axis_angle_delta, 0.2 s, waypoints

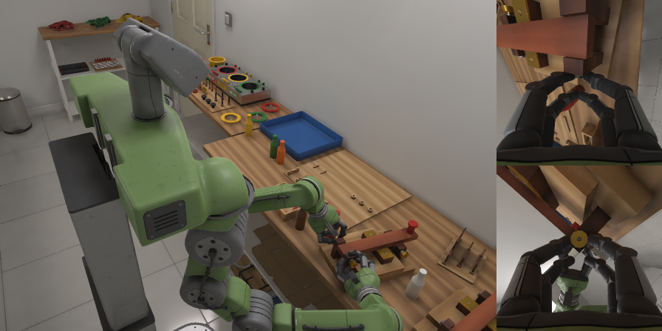R 514 -231 104, 49 81 -31, -71 17 -68, 23, tips 18 -19 147, 18 20 147, -18 15 146, -18 -16 146. L 551 -117 93, 50 -13 -86, -83 20 -51, 9, tips 18 12 146, 18 -13 146, -18 -7 146, -18 4 145. Base. Camera -140 -634 961, 44 67 -59, 85 -52 4

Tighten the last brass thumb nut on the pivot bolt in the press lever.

right position: 0.4 0.0 0.2; rotation: 0.24 0.97 -0.01 14.2; gripper: 0.6; thumb: 0.0 0.7 -0.3; index: 0.0 -1.2 -0.5; middle: 0.0 -1.1 -0.4; ring: 0.0 1.1 -0.4
left position: 0.0 0.0 0.0; rotation: 0.84 0.20 -0.51 0.1; gripper: 0.0; thumb: 0.0 -0.7 -0.3; index: -0.1 1.1 -0.4; middle: 0.0 1.1 -0.5; ring: 0.0 -1.1 -0.5
base: 0.0 0.0 0.0
